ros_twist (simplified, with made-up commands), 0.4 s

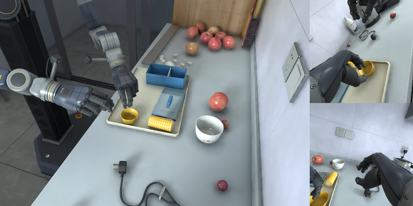R 480 -340 173, 64 30 -70, 77 -28 58, 20, tips 15 30 124, 23 64 125, 6 64 125, -10 40 66, -22 39 59. L 476 -194 67, 17 -17 -97, -67 70 -24, 20, tips 15 -30 124, 23 -65 125, 6 -65 125, -10 -40 66, -21 -39 60. Base. Camera 743 -773 624, -19 73 -66, 96 27 3

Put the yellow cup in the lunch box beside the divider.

right_twist: {linear: {x: 0.000, y: 0.000, z: 0.000}, angular: {x: 0.00, y: 0.00, z: 0.00}}
right_gripper: {position: 0.020}
right_thumb: {thumb_x: 0.000, thumb_y: 0.000, thumb_z: 0.000}
right_index: {index_x: 0.000, index_y: 0.000, index_z: 0.000}
right_middle: {middle_x: 0.000, middle_y: 0.000, middle_z: 0.000}
right_ring: {ring_x: 0.000, ring_y: 0.000, ring_z: 0.000}
right_little: {little_x: 0.000, little_y: 0.000, little_z: 0.000}
left_twist: {linear: {x: 0.001, y: 0.002, z: -0.012}, angular: {x: 0.00, y: 0.00, z: 0.00}}
left_gripper: {position: 0.020}
left_thumb: {thumb_x: 0.000, thumb_y: 0.000, thumb_z: 0.000}
left_index: {index_x: 0.000, index_y: 0.000, index_z: 0.000}
left_middle: {middle_x: 0.000, middle_y: 0.000, middle_z: 0.000}
left_ring: {ring_x: 0.000, ring_y: 0.000, ring_z: 0.000}
left_little: {little_x: 0.000, little_y: 0.000, little_z: 0.000}
cmd_vel: {linear: {x: 0.000, y: 0.000}, angular: {z: 0.000}}
